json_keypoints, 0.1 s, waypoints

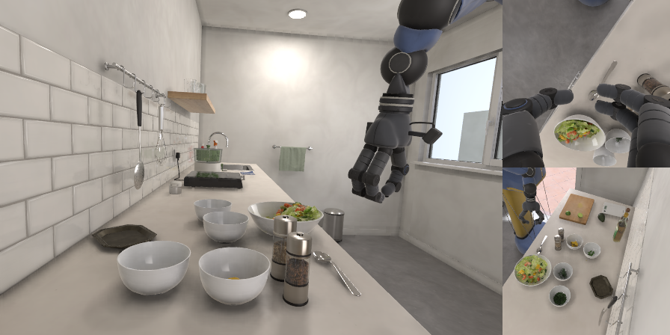R 410 -562 185, -1 -16 -99, 86 51 -9, 35, tips 0 -32 160, 15 26 160, -15 26 160. Camera 729 -28 291, -8 -99 -10, -100 8 5
{"arm": {"points": [411.0, -542.7, 303.3, 386.3, -575.9, 187.3, 433.5, -547.9, 182.4], "thumb": [0.0, -32.0, 160.2], "index": [15.2, 25.6, 159.8], "middle": [-15.2, 25.6, 159.8]}}

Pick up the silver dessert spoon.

{"arm": {"points": [417.1, -532.2, 276.4, 393.0, -562.8, 160.2, 438.3, -542.3, 156.1], "thumb": [0.0, -27.8, 158.4], "index": [15.2, 25.2, 159.7], "middle": [-15.2, 25.7, 160.2]}}
